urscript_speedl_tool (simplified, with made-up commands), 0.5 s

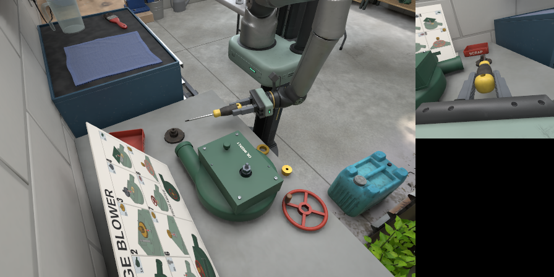R 84 550 637, -97 12 -19, -18 8 98, 32. Camera 629, -1 74 67, 100 2 0

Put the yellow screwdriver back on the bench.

speedl(in_tool([-0.110, 0.040, -0.001, -0.14, 0.13, -0.12]), a=5)
rq_move(255)
